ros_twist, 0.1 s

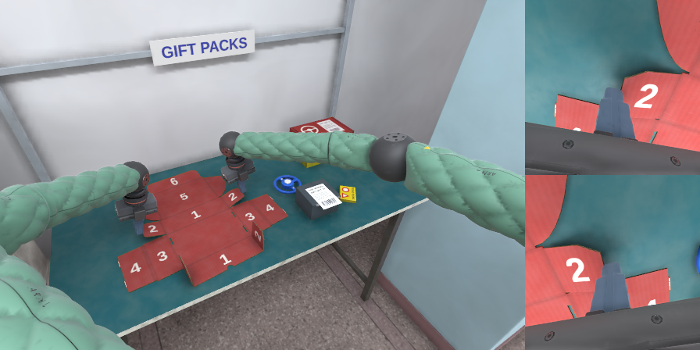R 991 93 40, 4 -15 -99, 24 -96 15, 0. L 898 463 39, -3 15 -99, 24 -96 -15, 0. Base. Camera 148 303 773, 75 -26 -61, -32 -95 1

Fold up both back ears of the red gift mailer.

right_twist: {linear: {x: 0.016, y: -0.074, z: -0.038}, angular: {x: 0.27, y: 0.08, z: 0.00}}
right_gripper: {position: 0.000}
left_twist: {linear: {x: -0.024, y: 0.074, z: -0.030}, angular: {x: -0.23, y: -0.03, z: -0.06}}
left_gripper: {position: 0.000}
cmd_vel: {linear: {x: 0.000, y: 0.000}, angular: {z: 0.00}}
